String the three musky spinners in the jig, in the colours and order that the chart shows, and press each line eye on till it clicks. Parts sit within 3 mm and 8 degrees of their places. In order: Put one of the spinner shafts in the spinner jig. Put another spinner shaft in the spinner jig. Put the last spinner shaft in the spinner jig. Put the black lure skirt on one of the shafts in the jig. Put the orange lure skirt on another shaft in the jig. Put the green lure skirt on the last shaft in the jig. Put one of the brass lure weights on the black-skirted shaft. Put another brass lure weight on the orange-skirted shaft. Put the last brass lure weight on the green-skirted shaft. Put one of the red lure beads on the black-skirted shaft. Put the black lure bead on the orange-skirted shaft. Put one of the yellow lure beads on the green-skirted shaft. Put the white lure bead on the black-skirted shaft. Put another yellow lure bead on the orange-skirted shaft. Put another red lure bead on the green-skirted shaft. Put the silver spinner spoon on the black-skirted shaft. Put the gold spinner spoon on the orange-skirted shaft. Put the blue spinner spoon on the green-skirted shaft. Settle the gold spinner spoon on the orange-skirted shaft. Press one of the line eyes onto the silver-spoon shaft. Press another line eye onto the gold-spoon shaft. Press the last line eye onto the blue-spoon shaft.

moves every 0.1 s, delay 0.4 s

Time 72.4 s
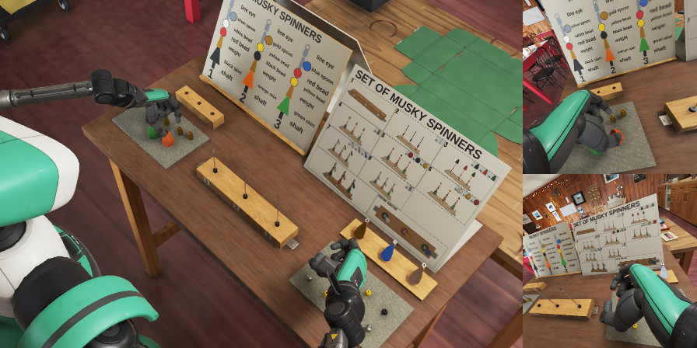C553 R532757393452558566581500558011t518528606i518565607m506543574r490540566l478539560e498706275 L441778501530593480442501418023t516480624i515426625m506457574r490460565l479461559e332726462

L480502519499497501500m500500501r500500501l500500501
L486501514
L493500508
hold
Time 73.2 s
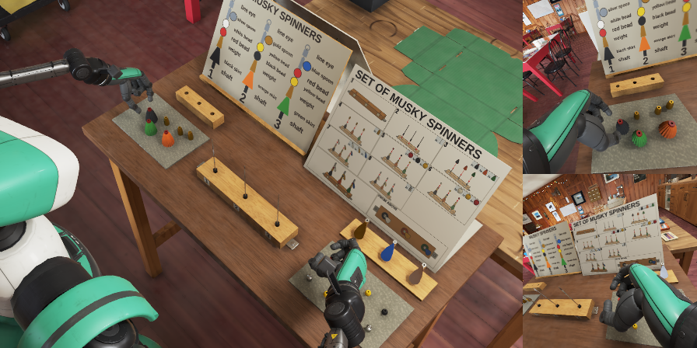C553 R532757393452558566581500558011t518528606i518565607m506543574r490540566l478539560e498706275 L423779520531593481448500415021t515478624i515428625m506457574r490460566l479461560e327718461

L506516495
L506518496
L506515496
L504510498
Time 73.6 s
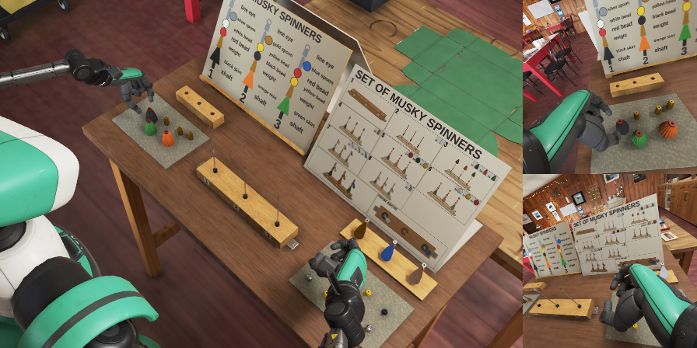C553 R532757393452558566581500558011t518528606i518565607m506543574r490540566l478539560e499706275 L423780520531593481448500415021t515478624i515428625m506457574r490460566l478461560e327719461

hold
L500501500
hold
Lt500494500i500504500
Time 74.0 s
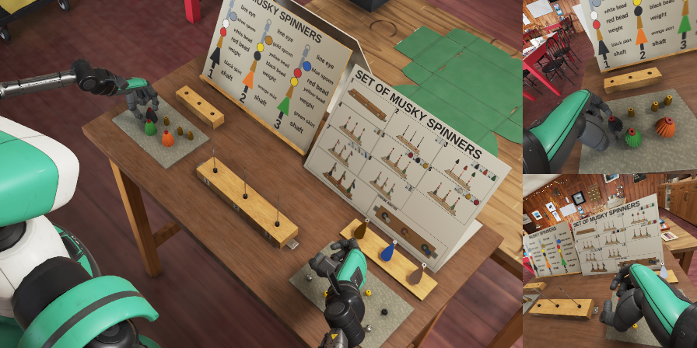C553 R532757393452558566581500558011t518528606i518565607m506543574r490540566l478539560e498706275 L426787518531593481448500415021t515478624i515428625m506457574r490460566l478461560e329723461

hold
Li500504500
Lt500496500i500504500
Lt500496500i500504500
Lt500496500i500505500
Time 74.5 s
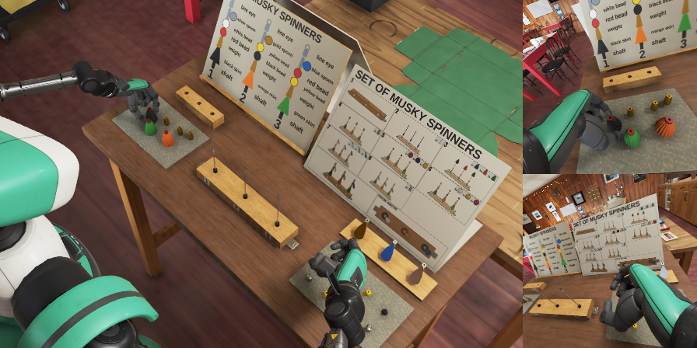C553 R532757393452558566581500558011t518528606i518565607m506543574r490540566l478539560e498706275 L426787518531593481448500415018t515476624i515429625m506457574r490460566l478461560e329724461

Lt500499500i500502500
Lt500495498i501506498m500500498r500500498l500500499
Lt500492497i501508497m500500497r500500497l501500497
Lm500500497
Lt501491498i501508498m500500497r500500497
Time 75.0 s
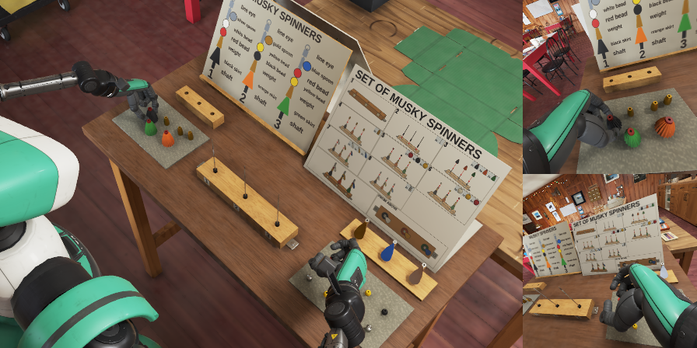C553 R532757393452558566581500558011t518528606i518565607m506543574r490540566l478539560e498706275 L426787518531593481448500415011t515471625i515433626m506457574r490460566l478461560e329724461

Lm500500497r500500497l501500498
Lm500500497l500500498
Lm500500497r500500497l500500498
Lm500500497l500500498
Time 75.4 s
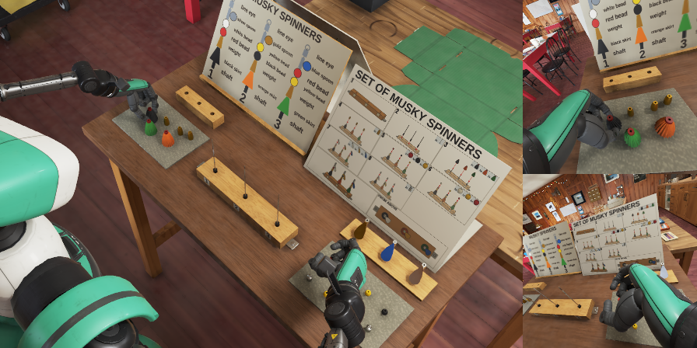C553 R532757393452558566581500558011t518528606i518565607m506543574r490540566l478539560e498706275 L426787518531593481448500415010t515471624i515434625m506457571r490460563l479461557e329724461

L500496500m500500497r500500497l500499498
L500490500
L500479500m500499497r499499498l500499498
L500468500
L502460498
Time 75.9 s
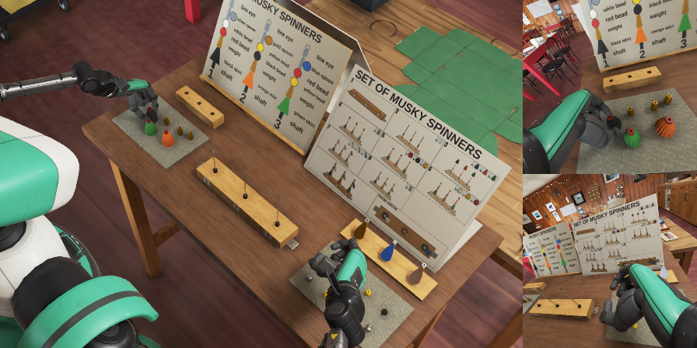C553 R532757393452558566581500558011t518528606i518565607m506543574r490540566l478539560e498706275 L426787518531593481448500415010t515470624i515434625m506457567r491460560l479461554e329724461

L505458494m500499499r500499499l500499499
L513461486500501500500
L524468475500503500500
L533473467500505500500t502492498r500498499
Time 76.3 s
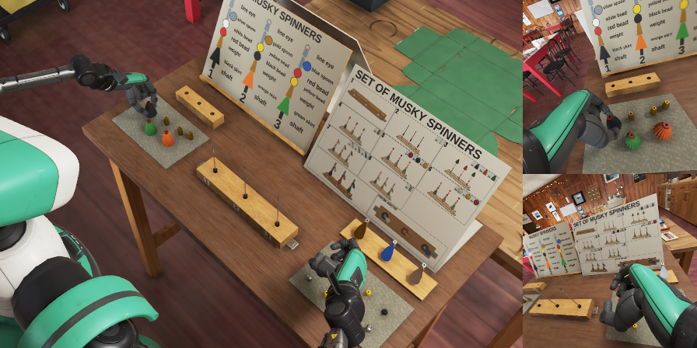C553 R532757393452558566581500558011t518528606i518565607m506543574r490540566l478539560e499706275 L426780518531593481448500415010t515470624i515434625m507456564r490459557l479459552e328721461

L536476463500505500500
L537477462500505500500
L537477461499505500500e525515508
L538477461499505500500
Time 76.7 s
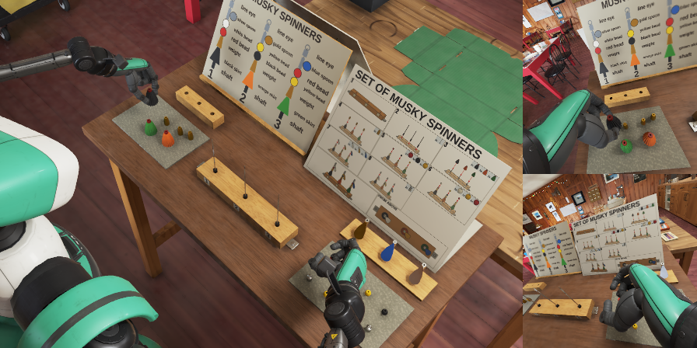C553 R532757393452558566581500558011t518528606i518565607m506543574r490540566l478539560e498706275 L431764513530593481447500415011t515470624i515434625m507455563r490458556l478458551e327717462

L537478461500505500500
L538483460500505500500
L538488460500505500500
L533495465
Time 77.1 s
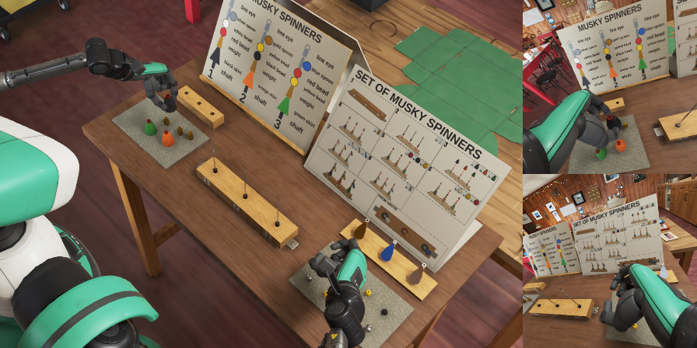C553 R532757393452558566581500558011t518528606i518565607m506543574r490540566l478539560e499706275 L446755497529593479441500419011t516470624i515434625m507455563r490457556l478458551e336723465

L524500474500502500500
L514501484500502499500
L506501493
hold
